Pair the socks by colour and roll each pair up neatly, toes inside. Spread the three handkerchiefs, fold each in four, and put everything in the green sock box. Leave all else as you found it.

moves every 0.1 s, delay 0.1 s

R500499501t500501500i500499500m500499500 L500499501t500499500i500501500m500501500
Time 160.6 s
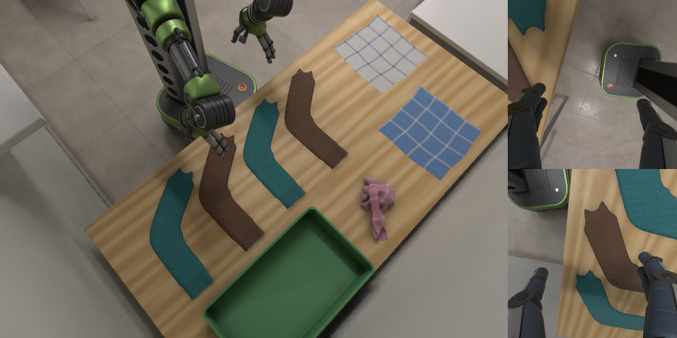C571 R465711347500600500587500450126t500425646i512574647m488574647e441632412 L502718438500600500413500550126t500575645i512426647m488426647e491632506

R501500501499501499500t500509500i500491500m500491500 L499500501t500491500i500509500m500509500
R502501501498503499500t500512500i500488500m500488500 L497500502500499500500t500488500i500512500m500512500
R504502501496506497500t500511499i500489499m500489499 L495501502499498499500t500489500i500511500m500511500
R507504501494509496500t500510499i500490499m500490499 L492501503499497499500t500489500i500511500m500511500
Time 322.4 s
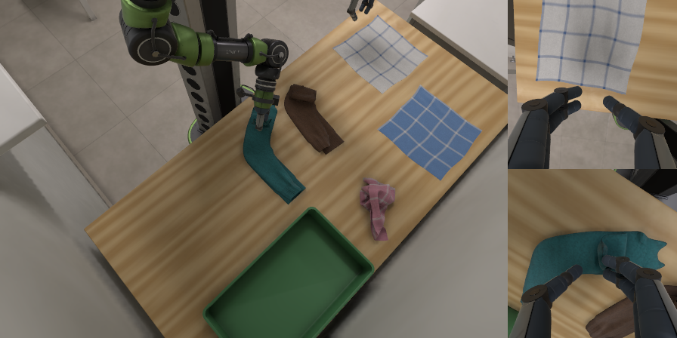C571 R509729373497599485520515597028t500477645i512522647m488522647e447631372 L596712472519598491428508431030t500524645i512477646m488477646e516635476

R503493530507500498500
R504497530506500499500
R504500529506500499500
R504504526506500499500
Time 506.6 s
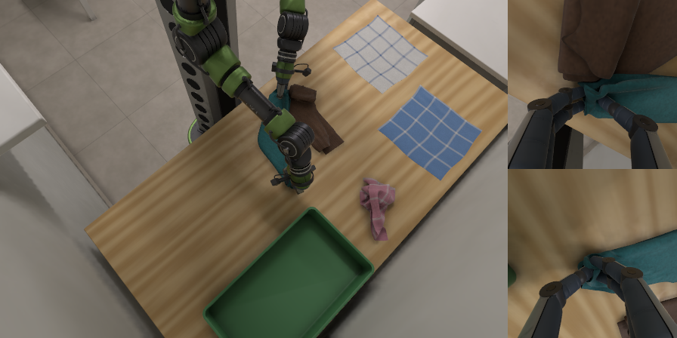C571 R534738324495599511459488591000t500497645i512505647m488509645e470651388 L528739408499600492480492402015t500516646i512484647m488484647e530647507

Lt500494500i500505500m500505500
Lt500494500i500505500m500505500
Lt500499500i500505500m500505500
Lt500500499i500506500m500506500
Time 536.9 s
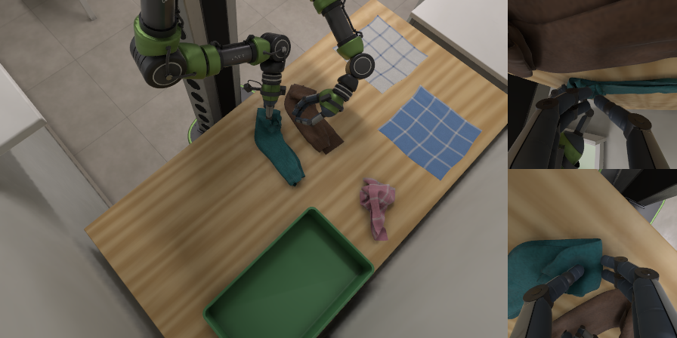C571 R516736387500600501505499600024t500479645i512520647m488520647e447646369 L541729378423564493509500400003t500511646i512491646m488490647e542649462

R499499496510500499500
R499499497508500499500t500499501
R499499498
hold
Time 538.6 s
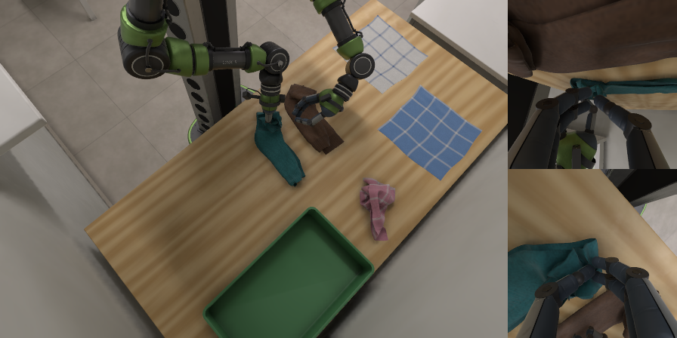C571 R516736385501599512505488599000t500496642i512508645m488504644e440644373 L541729378423564493509500400003t500511646i512491646m488490647e542649462

Rt500503499i500495498m500499500
R500500499t500501500i500497499m500501501
Rt500499501i500498500m500503502
Rt500498501i500499500
Rt500498501m500503501
Rt500498501i500500501
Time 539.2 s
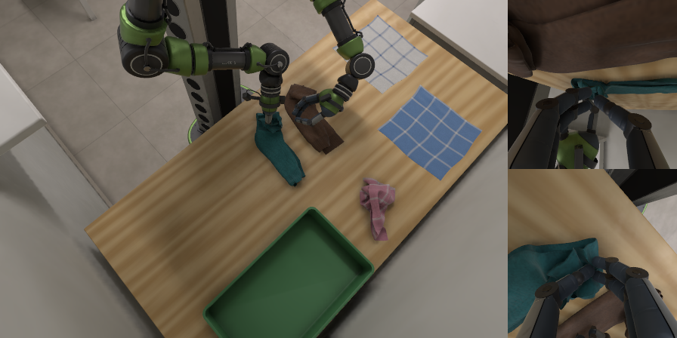C571 R516736384501599512505488599000t500493644i512508646m488508646e440644374 L541729378423564493509500400003t500511646i512491646m488490647e542649462

Rt500498501
Rt500498501
Rt500498501m500501501
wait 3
R499498501501500500500 L499498500
R499497501503499500500 L499496500
R499495502506499500500 L499492501
R499493503508498500500 L499489501
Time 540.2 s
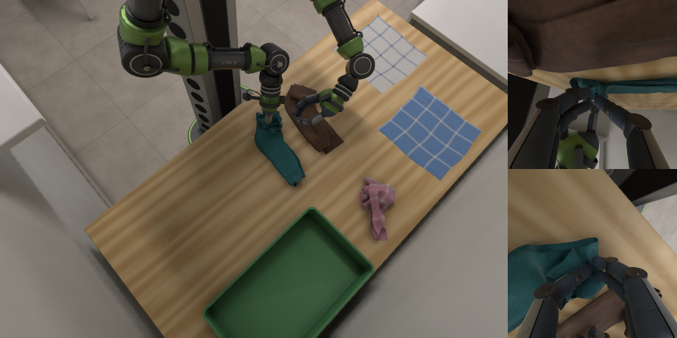C571 R516736384501599513504486599001t500491645i512508647m488510647e440644374 L540728378423564493509500400003t500511646i512491646m488490647e541649462

R499492504509498500500 L500488501
R500491504509498500500i500501500 L499488501
R500491504509498500500 L499488501
R500491504509498500500 L499488501
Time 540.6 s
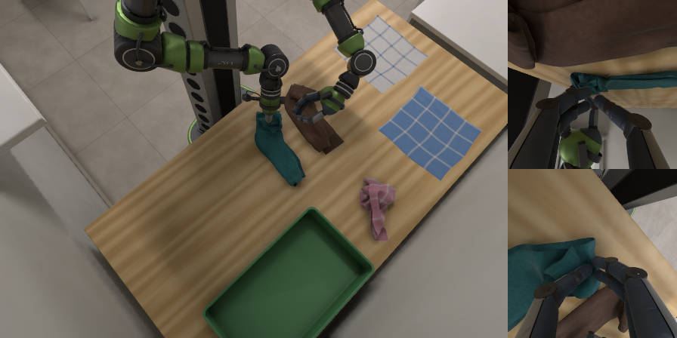C571 R516733385500597525502475597001t500491645i512509647m488510647e436643379 L540724378423564493509500400003t500511646i512491646m488490647e540649464

R500493503508498500500t500498501i500502500m500501500 L500490501
R500495502506498500500 L500492501
R500497502
Rt500499500
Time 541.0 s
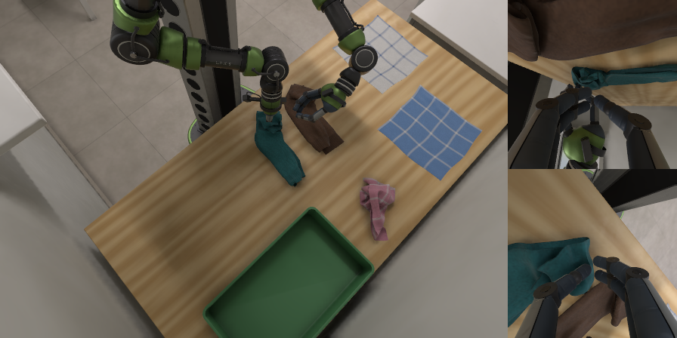C571 R516731386500594533500467594004t500489646i512510647m488510647e435642382 L540721378424564493509500400003t500511646i512491646m488490647e539650465

hold
Rt500498500i500501500m500501500
R500499500499500500500t500490500i500509500m500510500
R500499500497500500500t500482500i500518500m500518500
R500499499495500500500t500482500i500518500m500518500
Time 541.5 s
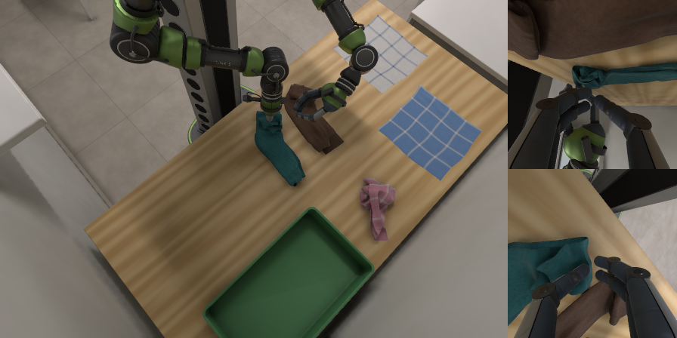C571 R516731386499594533500467594015t500483646i512515647m488515647e435642382 L540721378423564493509500400003t500511646i512491646m488490647e539650466

R500499499493500500500
R500499498491500500500m500506500
R500498499490500500500
R500498499489500500500
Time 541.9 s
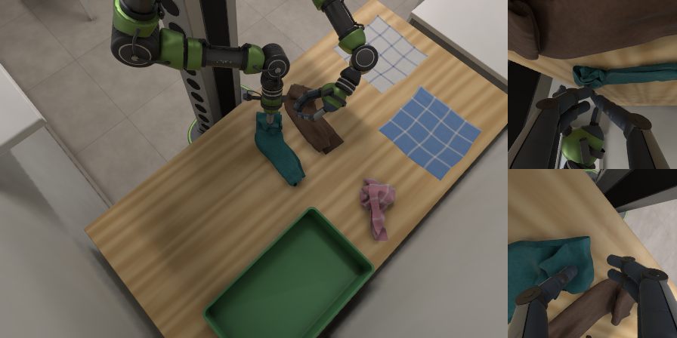C571 R516730385499597525500475597045t500468646i512530647m488530647e436642378 L540721378423564493509500400003t500511646i512491646m488490647e539650466

R500499499489500499500
R500499500489500499500
R500499500489500500500
R500499501489500500500
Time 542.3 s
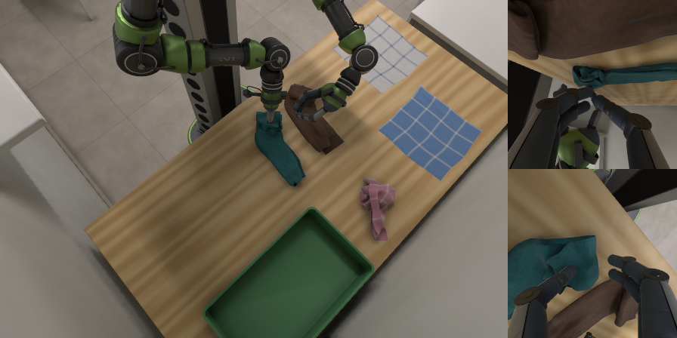C571 R516730385500599514499486599045t500468646i512530647m488531647e438643373 L540721378423564493509500400003t500511646i512491646m488490647e539650466

R500500501489500500500
R500503502489500500500
R500506502489500500500
R500510502490500500500
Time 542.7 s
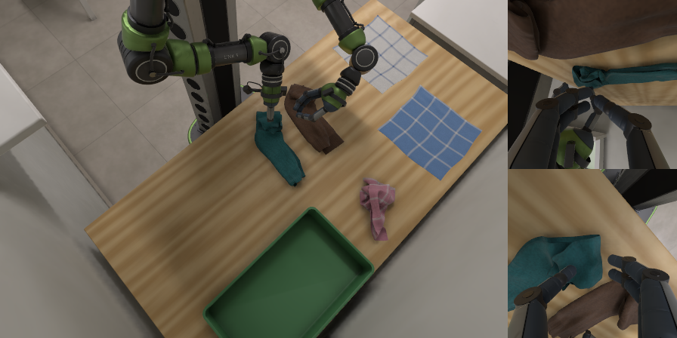C571 R516731384500600499500501600045t500468646i512531647m488531647e444645368 L540721378423564493509500400003t500511646i512491646m488490647e539650466

R500513502491500500500
R499514501494500500500
R499513501
R499511499
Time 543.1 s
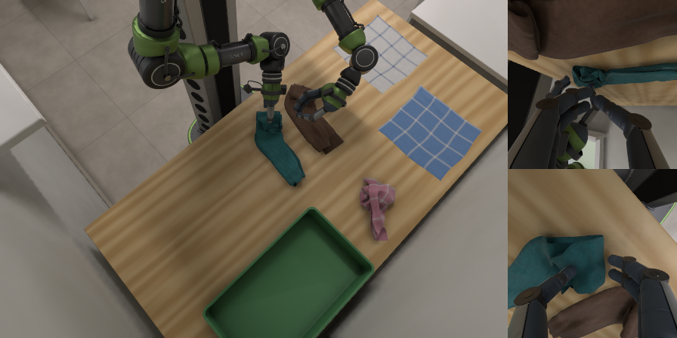C571 R516735384500599490500510599045t500468646i512531647m488531647e449646368 L541721378423564493509500400003t500511646i512491646m488490647e539650466

R499509499
hold
R499503500
hold
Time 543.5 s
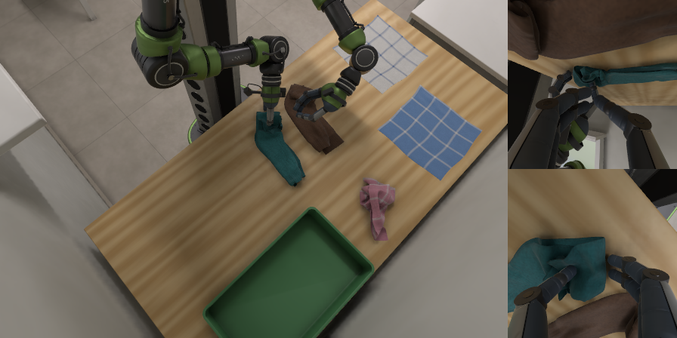C571 R516738384500599489500511599045t500468646i512531647m488531647e449646368 L540721378423564493509500400003t500511646i512491646m488490647e539650466

hold
hold
hold
Rt500499500
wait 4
R500501500
hold
hold
R499501501
hold
hold
hold
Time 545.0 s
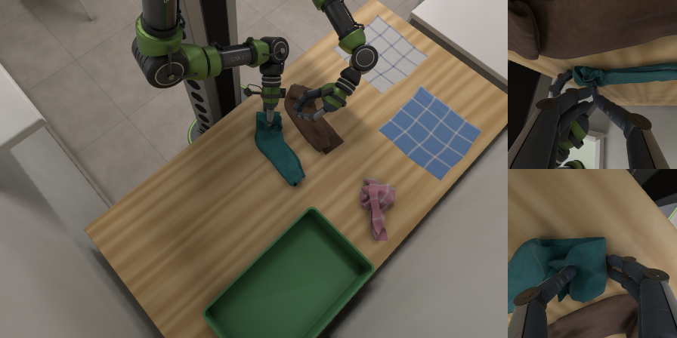C571 R516738384500599489500511599046t500468645i512531647m488531647e450646368 L541721378423564493509500400003t500511646i512491646m488490647e539650466

hold
Rt500502501i500496500m500496500
Rt500505500i500495500m500495500
Ri500494500m500495500
Rt500505500i500494500m500495500
Rt500505500i500494500m500495500
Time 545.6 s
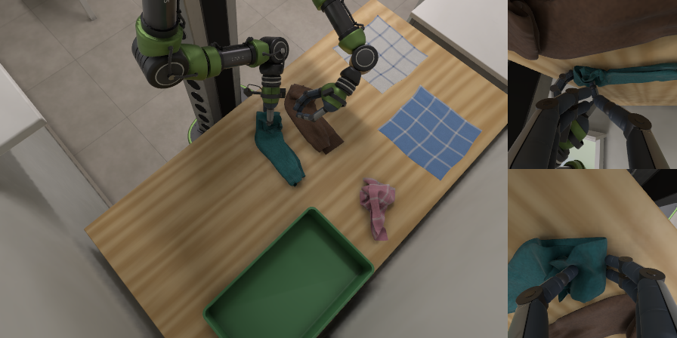C571 R516738384500599489500511599036t500471646i512525647m488525647e450646368 L540721378423564493509500400003t500511646i512491646m488490647e539650465

R500501501t500505500i500494500m500495500
R500502501t500505500i500494500m500495500
Rt500505500i500494500m500495500
Rt500505500i500494500m500495500
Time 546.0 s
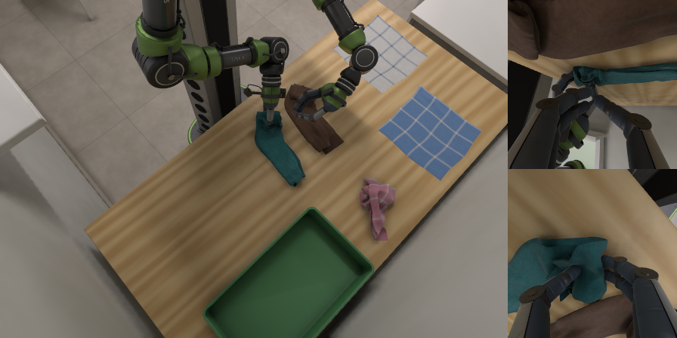C571 R516738384500599489500511599028t500474646i512519647m488520647e450646368 L540721378423564493509500400003t500511646i512491646m488490647e539650465

Rt500500499i500494500m500495500
Rt500499500i500494500m500495500
R499501501i500494500m500495500
R499501501i500494500m500495500
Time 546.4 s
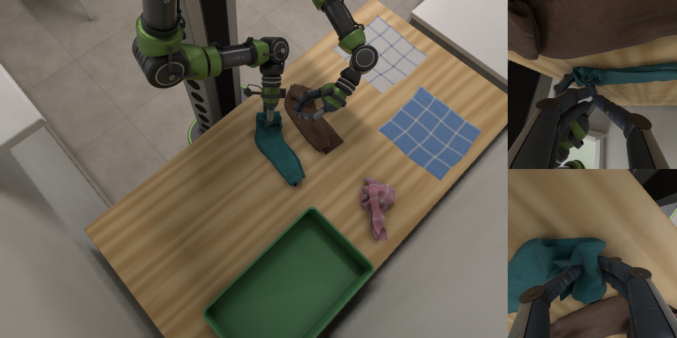C571 R516738384500599489500511599021t500474645i512511647m488514647e450646368 L540721378423564493509500400003t500511646i512491646m488490647e539650465

Ri500494499m500494499
Ri500493499m500494500
Ri500494499m500495500
Ri500494500m500495500
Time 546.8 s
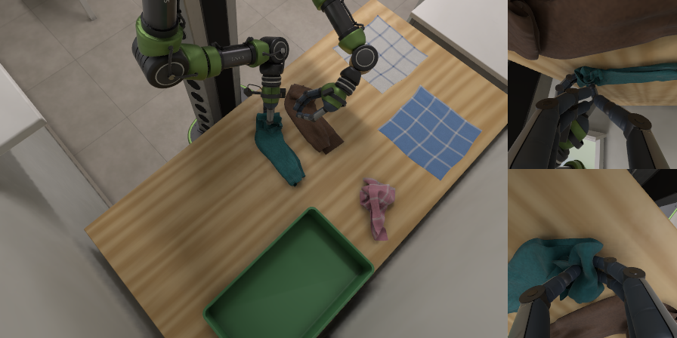C571 R516738384500599489500511599016t500474646i512505647m488508647e450646368 L540721378423564493509500400003t500511646i512491646m488490647e539650466

Ri500495500m500494500
R499502500m500494500
Rt500501500i500497499m500499499
Rt500511497i500491495m500493496
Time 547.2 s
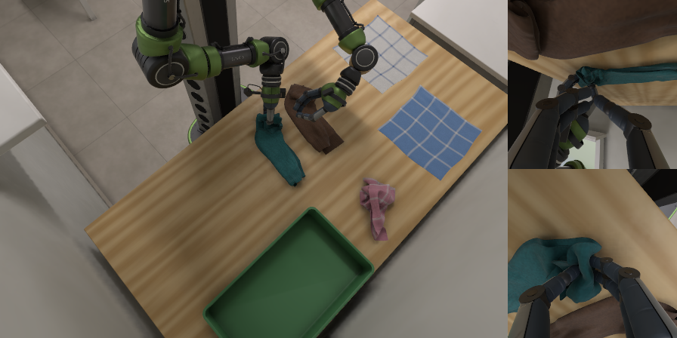C571 R516738384500599489500511599012t500474646i512503648m488504647e450646368 L540721378423564493509500400003t500511646i512491646m488490647e539650466

Rt500520493i500484491m500486492
Rt500527489i500480488m500482490
Ri500482490
Rt500524490
hold
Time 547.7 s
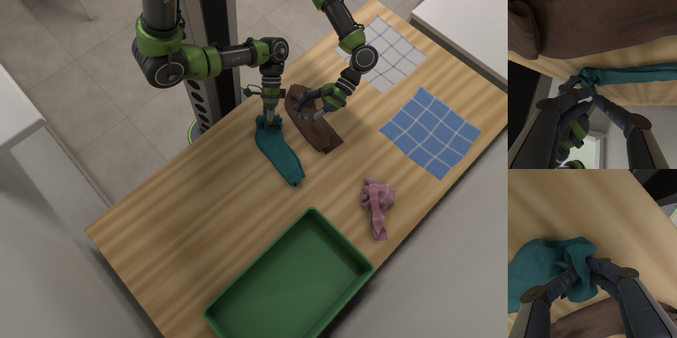C571 R516738383500599489500511599004t500478644i512499645m488499644e450646368 L540721378423564493509500400003t500511646i512491646m488490647e539650465

hold
R500502502
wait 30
R500500500504500500500
R500498500507500499500
R501495500512499499500
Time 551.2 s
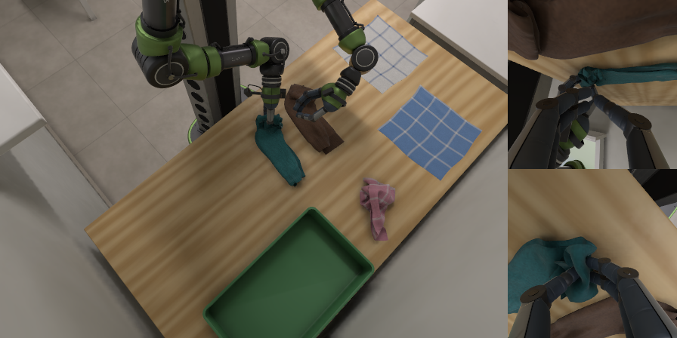C571 R516738384500600492500508600004t500478644i512499645m488499644e448646369 L541721378423564493509500400003t500511646i512491646m488490647e539650466

R501491500515499499500
R500489499518499499500
R498488497519500500500
R493492496518501504500
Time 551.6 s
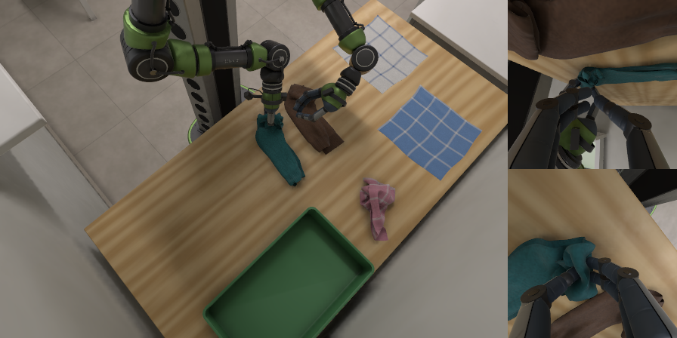C571 R517735383500599511499489599004t500478644i512499646m488499644e440644373 L541721378423564493509500400003t500511646i512491646m488490647e539650466

R490495496517502507500
R489498497518502508500
R491497498518501507500
R495495499519499504500
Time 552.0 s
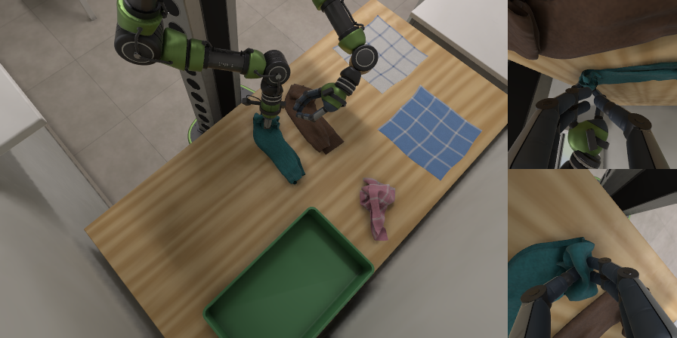C571 R513734383493594533503468595004t500479644i512500646m488500645e438643385 L540721378423564493509500400003t500511646i512491646m488490647e539650466

R498493499519498502500t500522491
R502491497520497499500
R506489494519497496500
R510487490518496493500
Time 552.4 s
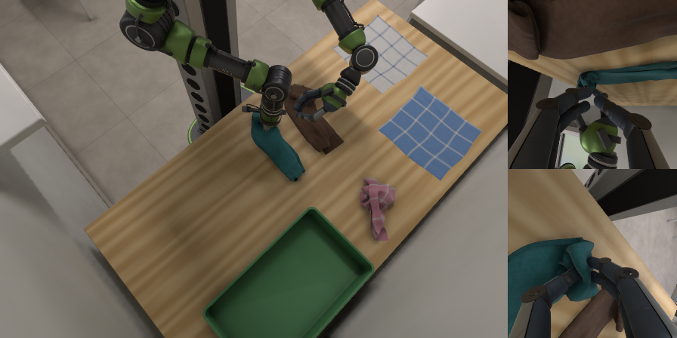C571 R513731382492584553500447585004t500479644i512500646m488501645e442644395 L540721378423564493509500400003t500511646i512491646m488490647e539650466

R512487487517496492500
R509490488517497494500
R505493490518499498500i500481489m500484491
R501495493519499501500
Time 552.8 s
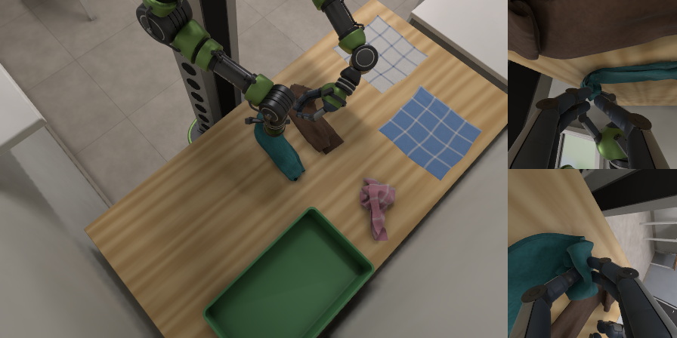C571 R517727379496574567493433574003t500480643i512500646m488501645e449646400 L541721378423564493509500400003t500511646i512491646m488490647e539650466

R499496495520499503500
R499497495520497503500
R498497493519496504500
R499498489518493504500m500483490
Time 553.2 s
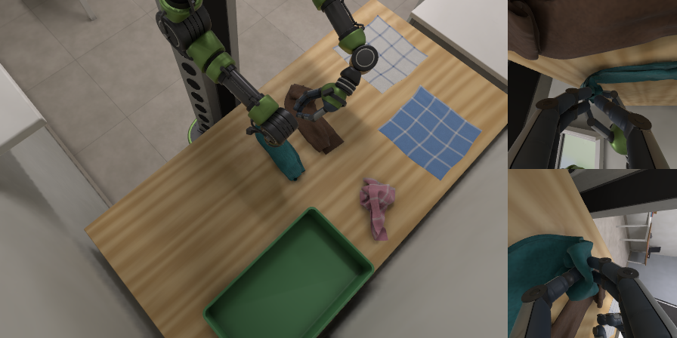C571 R517726377493556583494417556003t500481643i512500647m488501646e460649397 L541721378423564493509500400003t500511646i512491646m488490647e539650466

R499499485517491503500
R501502480515488503500
R502505477513486503500
R502507477507486502500
